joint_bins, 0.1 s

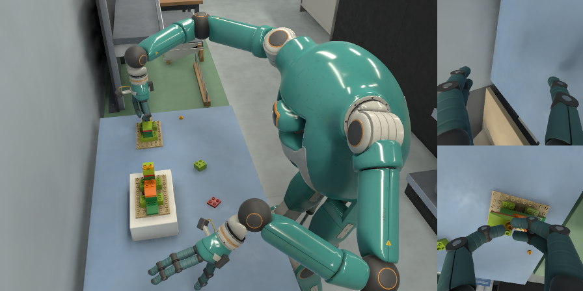R joints 82 78 -60 93 -90 86 -65, 528 -355 99, 1 0 -100, 16 -99 0, 9, tips 0 -16 130, 12 9 131, -12 11 131. L joints 33 52 -5 122 -151 76 -138, 568 325 106, 76 1 -65, -65 -10 -76, 126, tips 0 75 145, 12 -74 147, -12 -74 147. Torso joints 427. Base. Camera 643 837 907, -25 -74 -63, -95 32 0

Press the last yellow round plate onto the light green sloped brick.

129 134 130 135 130 129 135 56 128 125 128 128 132 128 128 132 128 128 128 128 128 128 128 128 255 128 128 128 128 128 128 128 128 128 128 128 128 128
